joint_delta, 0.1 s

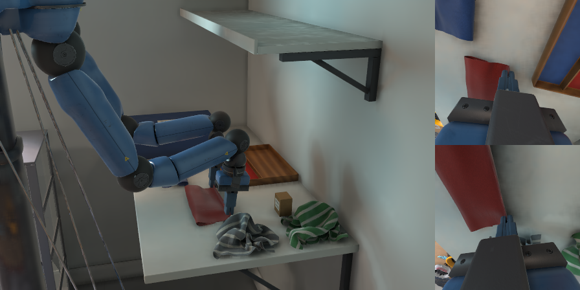R joints -13 19 83 2 -108 -72, 512 -109 30, -11 1 -99, 99 -8 -11, 2. L joints -15 21 79 2 -107 101, 522 95 28, -12 0 -99, 99 -7 -12, 2. Torso joints 692. Base. Camera 115 -1287 709, 28 90 -35, 95 -30 -1

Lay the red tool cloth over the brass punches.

R502509477504501499501 L501511475502501499502 B500500500
